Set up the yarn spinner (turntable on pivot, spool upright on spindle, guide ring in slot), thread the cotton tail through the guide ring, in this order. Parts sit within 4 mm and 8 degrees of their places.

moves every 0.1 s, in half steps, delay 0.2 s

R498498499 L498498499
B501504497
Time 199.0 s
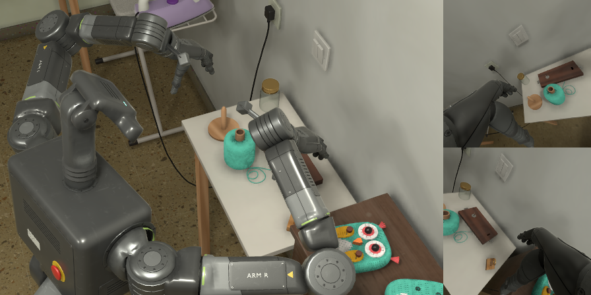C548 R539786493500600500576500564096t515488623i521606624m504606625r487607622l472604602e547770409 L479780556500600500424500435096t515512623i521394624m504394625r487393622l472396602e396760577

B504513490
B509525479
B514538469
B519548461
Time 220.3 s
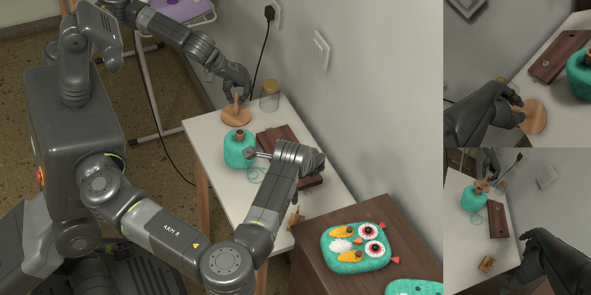C548 R545807495513599496534500594072t515488623i515605624m506544574r490540566l479539559e500760404 L509834595500600500401500489010t515468625i524445626m506441626r490460566l479461559e420784639

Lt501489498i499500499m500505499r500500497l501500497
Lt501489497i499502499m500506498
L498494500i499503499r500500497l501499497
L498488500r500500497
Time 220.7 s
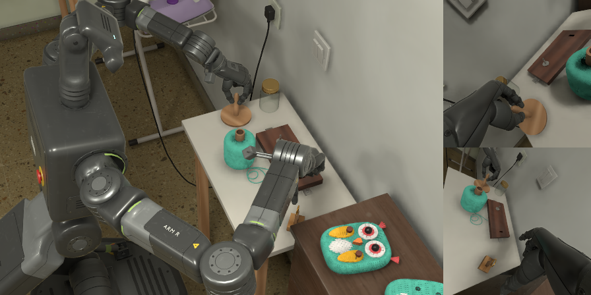C548 R545807495513599496534500594072t515488623i515605624m506544574r490540566l479539559e500760404 L509834595500600500401500489008t516466625i524445625m506441626r490460564l479461557e420784639

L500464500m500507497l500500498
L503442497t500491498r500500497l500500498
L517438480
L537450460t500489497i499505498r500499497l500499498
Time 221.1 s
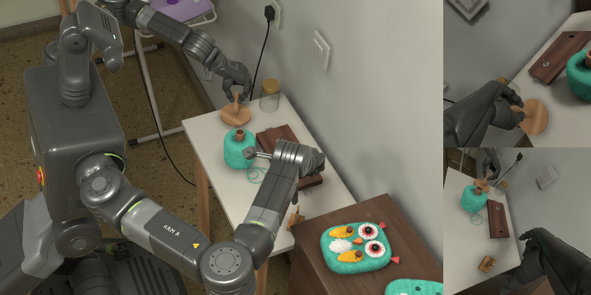C548 R545807495513599496534500594072t515488623i515605624m506544574r490540566l479539559e500760404 L509830595500600500401500489008t516465624i523445626m506441626r490460561l479460555e421782639

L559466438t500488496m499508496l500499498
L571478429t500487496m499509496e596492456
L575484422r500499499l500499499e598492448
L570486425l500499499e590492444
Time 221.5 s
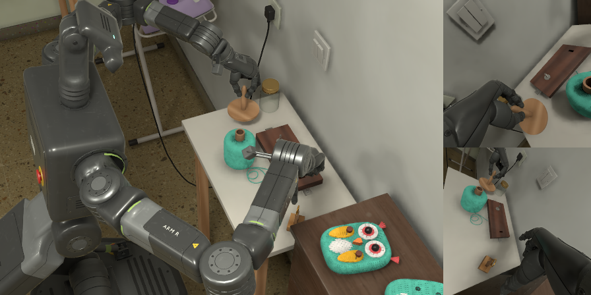C548 R545807495513599495534500594072t515488623i515605624m506544574r490540566l479539559e500760404 L518821586500600500401500489007t516466625i523445625m506441626r490459558l479459552e435780633

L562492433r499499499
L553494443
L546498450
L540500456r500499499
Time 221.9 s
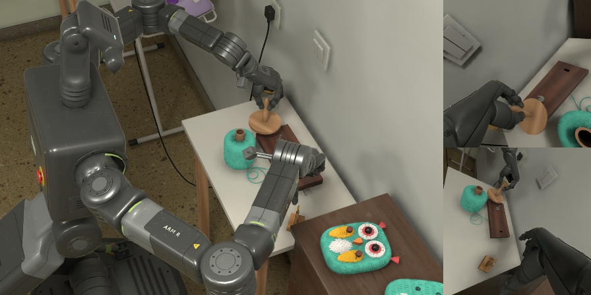C548 R545807495513599496534500594072t515488623i515605624m506544574r490540566l479539559e500760404 L532820571499600500401499489007t516465625i523445625m506441626r490458557l478458551e451779622

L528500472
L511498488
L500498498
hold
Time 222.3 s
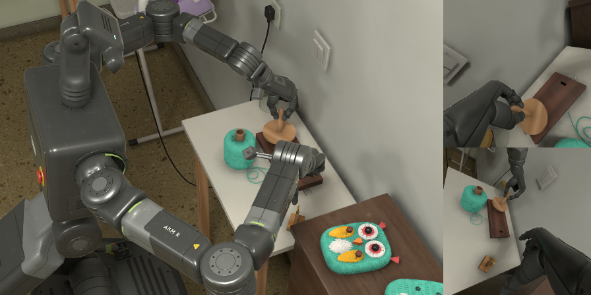C548 R546807495513599496534500594072t515488623i515605624m506544574r490540566l479539559e500760403 L540820563500600500401500489007t516465625i523445625m506441626r490458556l478458551e458780616

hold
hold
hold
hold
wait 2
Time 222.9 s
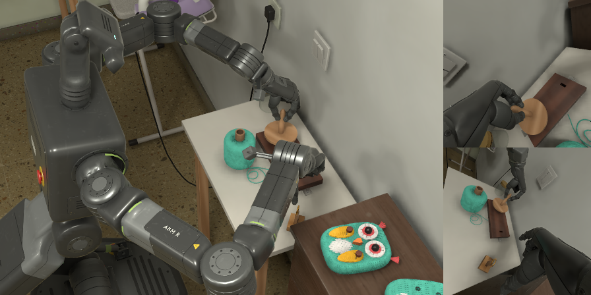C548 R545807495513599496534500594072t515488623i515605624m506544574r490540566l479539559e500760403 L540820563500600500401500489007t516465625i523445625m506441626r490457556l478458551e458780616

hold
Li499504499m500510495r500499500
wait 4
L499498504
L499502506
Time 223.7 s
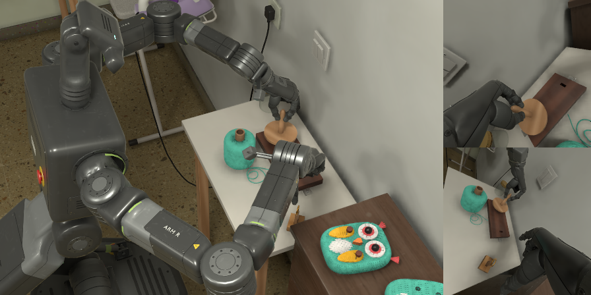C548 R545807495513599496534500594072t515488623i515605624m506544574r490540566l479539559e500760403 L540820563500600500401500489007t516466625i523445626m507442626r490457556l478458551e458780616

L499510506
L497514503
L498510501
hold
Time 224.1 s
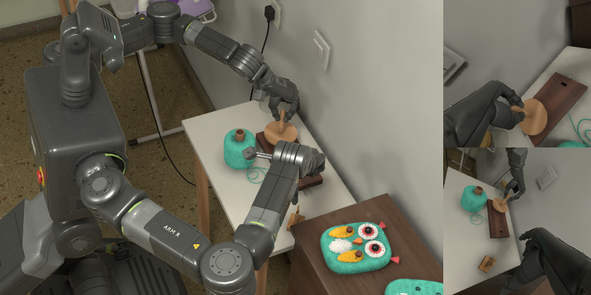C548 R545807495513599496534500594072t515488623i515605624m506544574r490540566l479539559e500760403 L540822564500600500401500489007t516466625i523445626m507442626r490457556l478458551e457781616

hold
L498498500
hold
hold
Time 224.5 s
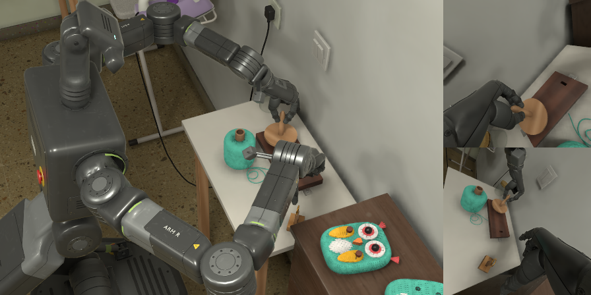C548 R545807495513599496534500594072t515488623i515605624m506544574r490540566l479539559e500760403 L540823564500600500401500489007t516466625i523445626m507442626r490457556l478458551e457781616

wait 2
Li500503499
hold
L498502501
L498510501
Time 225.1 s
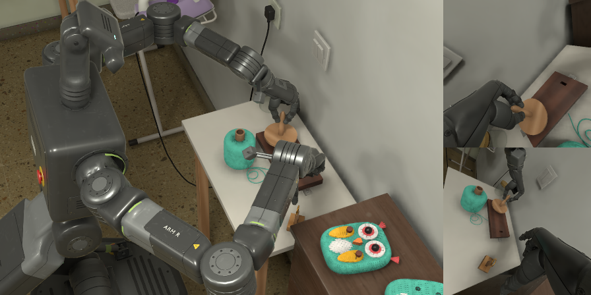C548 R545807495513599496534500594072t515488623i515605624m506544574r490540566l479539559e500760403 L540823564500600500401500489007t516466625i524446626m507442626r490457556l478458551e457781616

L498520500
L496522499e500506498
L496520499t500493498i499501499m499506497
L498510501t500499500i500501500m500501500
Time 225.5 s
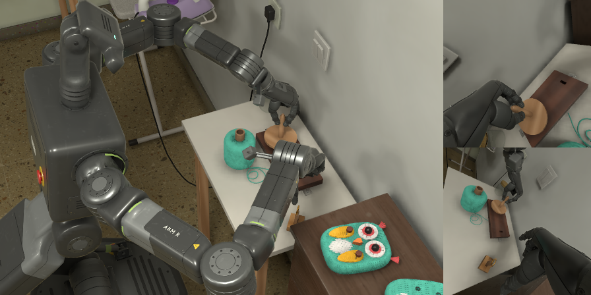C548 R545807495513599496534500594072t515488623i515605624m506544574r490540566l479539559e500760403 L540827564500600500401500489007t516466625i524446626m507442626r490457556l478458551e457783616

L498506501t500501500i500499500m500499500
Lt500501500i500498500m500498500
Lt500502500i500497500m500498500
Lt500503500i500497500m500497500
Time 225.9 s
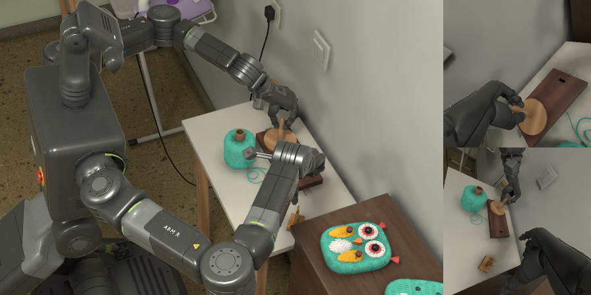C548 R545807495513599496534500594072t515488623i515605624m506544574r490540566l479539559e500760403 L540828564500600500401500489010t516467625i524444626m507440626r490457556l478458551e457783616

L498498501t500507500i500490500m500493500r500501502l500501501
L498492500t500509500i500488500m500491500r500502506l501502505
L498478500t499501499i500496500m500499499r500501504l500501504
L498456500t499503499i500495500m500497499r500503504l501502504
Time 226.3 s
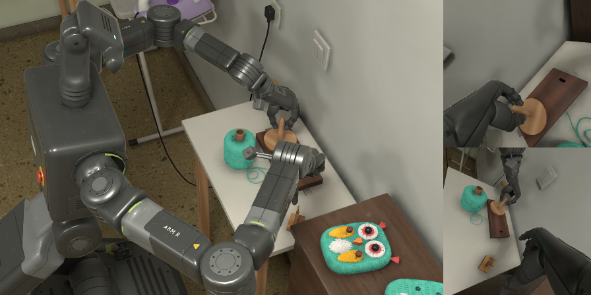C548 R545807495513599496534500594072t515488623i515605624m506544574r490540566l479539559e500760404 L540828564500600500401500489025t516474625i524435625m507433626r490458558l478459553e457783616

L498438501t500506500i500492500m500493500r500502504l501502503
L498430501t500507500m500492500l501501503
L481444493
L448470479r500500502l500500501e491482512
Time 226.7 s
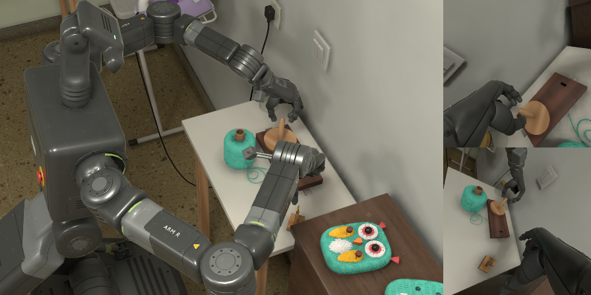C548 R545807495513599496534500594072t515488623i515605624m506544574r490540566l479539559e500760403 L540818564500600500401500489038t515479625i524427626m507427625r490461564l479462557e458779616

L416492466l500500501e483492520
L404500462r500499501l500500501
L405502460
L407502460
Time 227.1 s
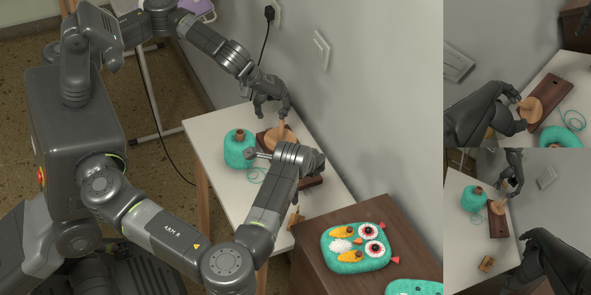C548 R545807495513599496534500594072t515488623i515605624m506544574r490540566l479539559e500761403 L526815558500600500401500489041t515481624i524425626m507425625r490460566l479461559e455777619

L420512467
L446526478
L472538489e496518499
L489540495e496516499
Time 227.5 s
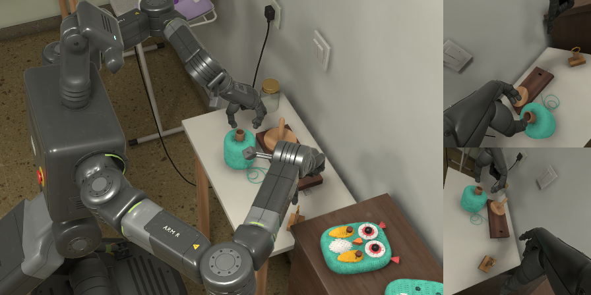C548 R545807495513599496534500594072t515488623i515605624m506544574r490540566l479539559e500761403 L511817551501600500401501489041t515481624i524425626m507425625r490460566l479461559e453779621

L496530499
L498516501
hold
hold
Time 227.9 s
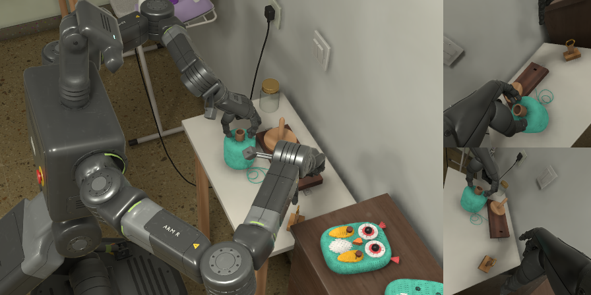C548 R545807495513599496534500594072t515488623i515605624m506544574r490540566l479539559e500760404 L510824551500600500401500489041t515481624i524425626m507425625r490460566l479461559e452782621

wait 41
L500502502t500498500i500503500m500502500
L501504504t500495500i500506500m500505500
Lt500495500
Lt500495500i499506500m500505500
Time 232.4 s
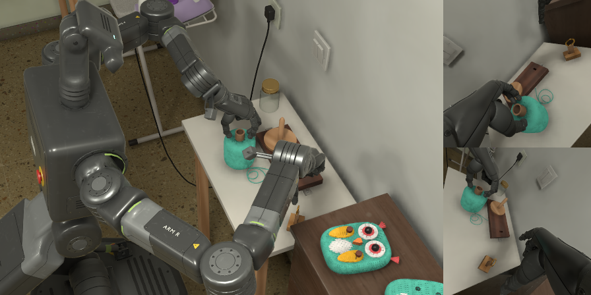C548 R545807495513599496534500594072t515488623i515605624m506544574r490540566l479539559e500760404 L510824551500600500401500489039t515480624i524427626m507426625r490460566l479461559e452782621

Lt500496500i500506500m500505500
Lt500496500i500506500m500505500
Lt500496500i500506500m500505500
Lt500496500i500506500m500505500
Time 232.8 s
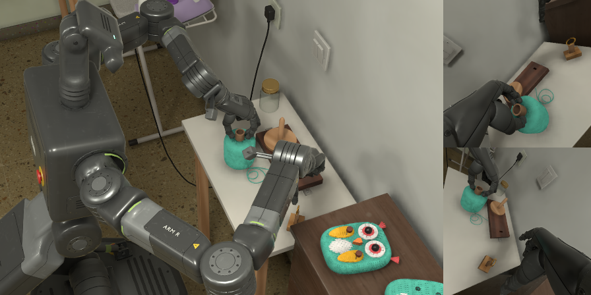C548 R545807495513599496534500594072t515488623i515605624m506544574r490540566l479539559e500760404 L510825551500600500401500489025t515474624i524434626m507433625r490460566l479461559e452782621

Lt499500500i500506500m500501500
Lt500495499i499503499m500502499
Lt501489497i499504498m499504498r500500497l500499498
Lt501486496i498505497m499505497l501500497
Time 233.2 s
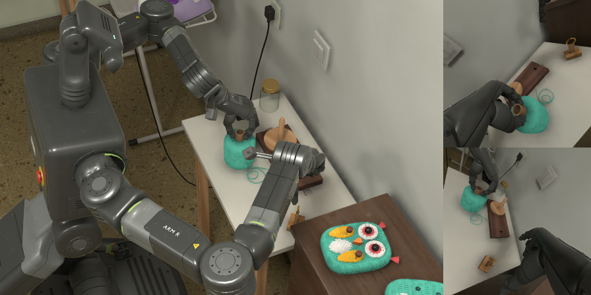C548 R545807495513599496534500594072t515488623i515605624m506544574r490540566l479539559e500760404 L511824551500600500401500489021t515473625i525439626m507436626r490460566l479461559e452782621

L498496501t501490497i499505498m500504498r500500497l501499497
L498486501t501490497i499507498m500505498r500500497l501499498
L498454500r500500497l501499498
L499422496t501488497m500506498r500500497l500500498
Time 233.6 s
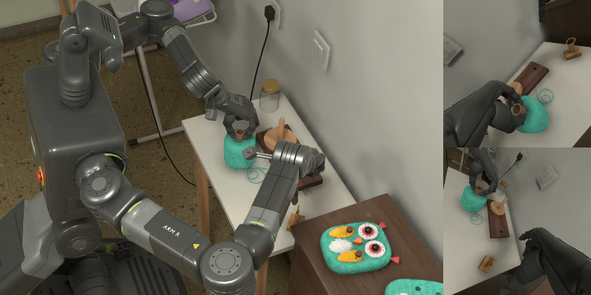C548 R545807495513599496534500594072t515488623i515605624m506544574r490540566l479539559e500760404 L510825551500600500401500489019t515471624i524438625m506436625r490460563l479461556e452782621

L502400482500506500500t501487497i498508498m500507498r500500497l500500498
L506398468500512500500t501485496l500500498e529442476
L511398455500516500500r500499497l500499498e533440469
L513400448500518500500i499508497l500499498e534442461
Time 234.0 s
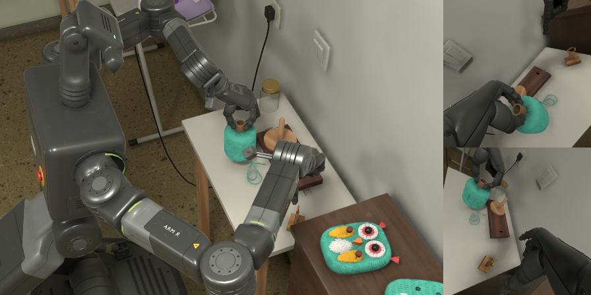C548 R545807495513599496534500594072t515488623i515605624m506544574r490540566l479539559e500760403 L511810549500600500400500491019t515471624i524439626m506437625r490460559l479460554e456773618

L514398444500518500500e534442455
L512400443500518500500r499499499l500499499e533446453
L512400443500520498500e529444450
L512402445500520498500e525446449
